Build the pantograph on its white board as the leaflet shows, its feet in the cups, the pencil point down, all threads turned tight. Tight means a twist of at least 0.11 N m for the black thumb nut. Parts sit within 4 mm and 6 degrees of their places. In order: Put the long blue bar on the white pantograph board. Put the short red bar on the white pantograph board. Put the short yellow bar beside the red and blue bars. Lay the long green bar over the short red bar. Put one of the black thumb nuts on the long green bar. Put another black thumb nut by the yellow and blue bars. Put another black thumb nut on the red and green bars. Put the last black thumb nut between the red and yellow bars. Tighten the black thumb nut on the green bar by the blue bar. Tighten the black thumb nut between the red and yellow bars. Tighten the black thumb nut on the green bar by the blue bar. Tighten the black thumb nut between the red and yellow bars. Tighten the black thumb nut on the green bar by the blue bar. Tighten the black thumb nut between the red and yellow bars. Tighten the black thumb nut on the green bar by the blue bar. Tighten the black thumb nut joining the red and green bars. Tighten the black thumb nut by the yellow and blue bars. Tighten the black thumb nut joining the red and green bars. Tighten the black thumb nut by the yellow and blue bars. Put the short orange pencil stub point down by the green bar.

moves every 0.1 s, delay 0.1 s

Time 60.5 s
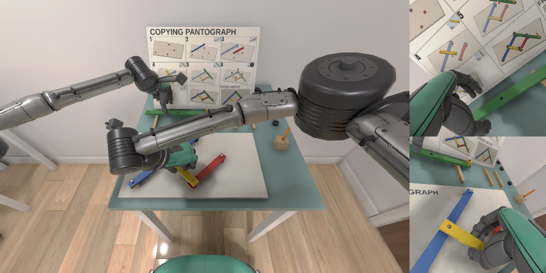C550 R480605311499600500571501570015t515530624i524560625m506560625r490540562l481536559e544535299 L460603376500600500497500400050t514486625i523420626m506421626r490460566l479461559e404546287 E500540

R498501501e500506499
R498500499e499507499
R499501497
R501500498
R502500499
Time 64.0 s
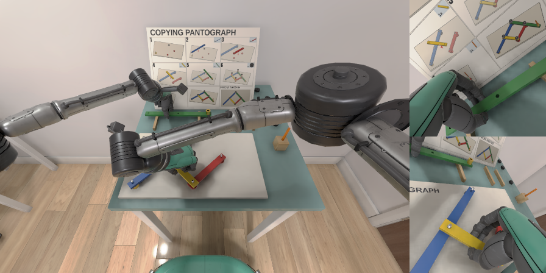C550 R480607311499600500571500570015t515530624i524560625m506560625r490540562l481536559e544538299 L459611377500600500497500400015t515471625i524441626m506441626r490460565l479461558e405549287 E500540

Lt502476492r500500497l501499497
Lt504476492l502501501
Li497511496
hold
Ll501501502
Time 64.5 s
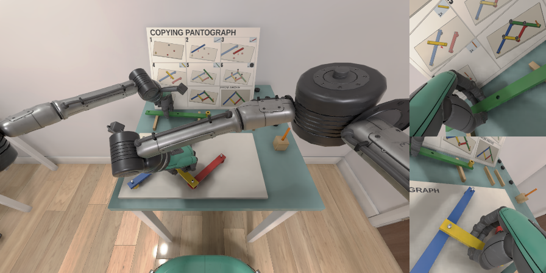C550 R480607311499600500571500570015t515530624i524560625m506560625r490540562l481536559e544538299 L459611377500600500497500400014t514471625i524442626m506441625r490460562l480462557e405549287 E500540

Ll501501502
hold
hold
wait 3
Rt501511497i499495498m500495498l500499501 L500486500
Rt501500500i500499500m500499500l500501500 L503474497
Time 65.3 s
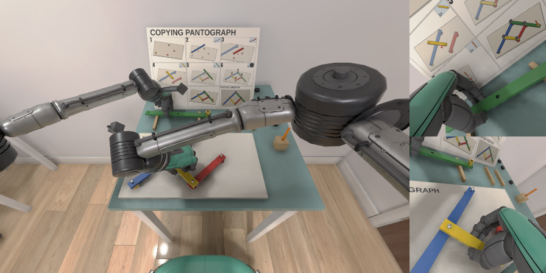C550 R480607311499600500571500570015t515530624i524560625m506560625r490540562l481536559e544538299 L459611377500600500497500400015t514471625i524442626m506441625r490460562l481463559e405549287 E500540

Rt500499500i500501500m500501500l500501500 L514471485500506500500
Rt500499500i500502500m500502500l501501500 L524480473500512501500e491491496
R500498499t500499500i500503500m500503500l501500500 L520488478500510500500e493493497
R500496499t500498500i500503500m500503500 L509495490
R500489500t500492500i500509500m500509500r500500502l500501500
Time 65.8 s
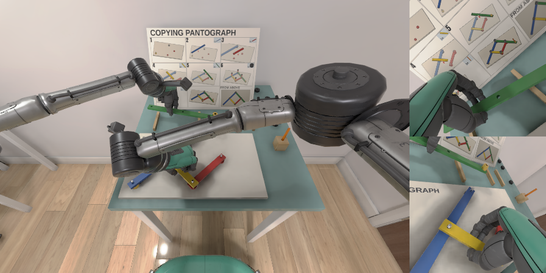C550 R480607311499600500571500570020t515528624i524563625m506563625r490541562l481536559e544538299 L467601369500600500486500401015t515471625i524441626m506441625r490460562l481463559e402545286 E500540

R502481501500499500500t500487500i500514500m500514500l499501500
R514477501500490500500t500488500i500514500m500514500l499502501
R528478501500479500500t500493500r500500502e542476503
R544482502500467500500i499504500e567471498
R554485503500458499500r500500502l500501500e585470487
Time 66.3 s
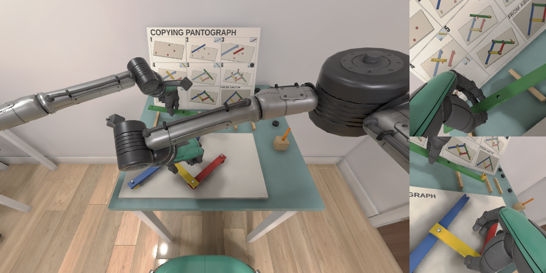C550 R485599312499600500561501580048t515515625i524578625m506578625r490541564l479538560e553532300 L467601369500600500486500401015t515471625i524441626m506441625r490460562l481463559e402545286 E500540

R560486502500454499500e597474471
R560486501500453499500e601480453 L503500496500501500500
R559487503500453499500e600490435 L516500481500508500500
R558487505500454499500e585495423 L530498467500515500500
R552488503500460500500e565501424 L535498462500516500500
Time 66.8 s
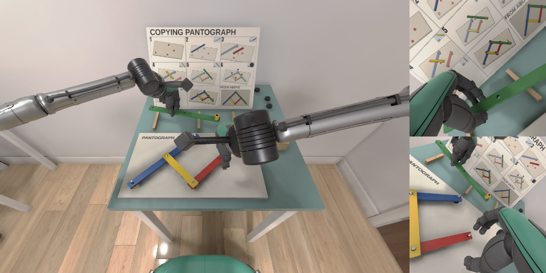C550 R513592313501600499487501599050t515514625i523579625m506579625r490541566l479539560e599521282 L469601366500600500482500402015t515471625i524441626m506441625r490460562l481463559e401545285 E500540

R545489500500465501500 L531497466500514500500
R541491499500468500500 L528499469500514500500
R541491501501469500500 L530499467500515500500
R540491502501469500500 L535499462500517499500
R533492501501474500500 L538498459500518499500
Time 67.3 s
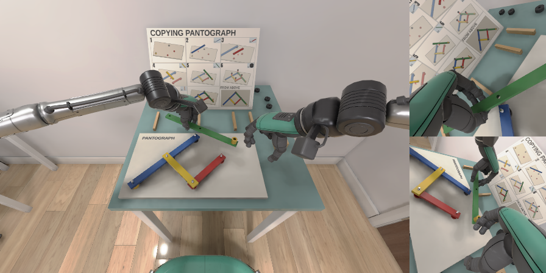C550 R539587313501600499427501569050t515514625i523579625m506579625r490541566l479539560e624527245 L487600347500600500454500411015t515471625i524441626m506441625r490460562l481463559e401546285 E500540

R523493500500480500500 L539498458500519500500e509500507
R512497500500489499500 L531503466499515500500
L521508478499510500500
R500499500500499500500 L510508489499505499500
hold
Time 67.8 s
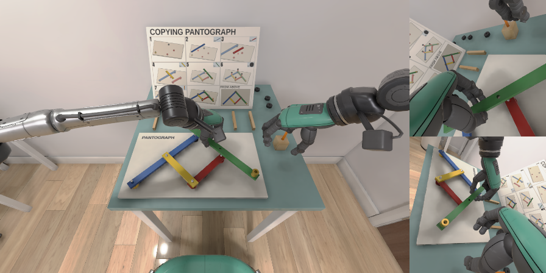C550 R547584313501600500413501550050t515514625i523579625m506579625r490541566l479539560e624528242 L502601331500600500434500425015t515471625i524441626m506441625r490460562l481463559e405547287 E500540

L500500499
hold
hold
hold
R500501500
R500501500500500499500
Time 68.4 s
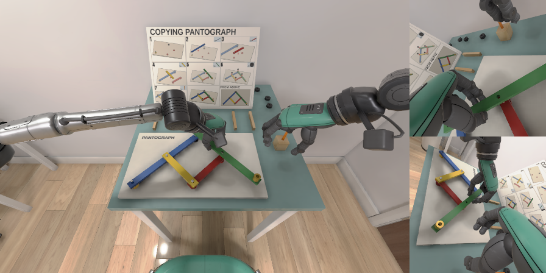C550 R547584313500600500413501549050t515514625i523579625m506579625r490541566l479539560e624528242 L503602330501600500433500426015t515471625i524441626m506441625r490460562l481463559e405548287 E500540

L500499501
hold
hold
hold
L499502499498501498500
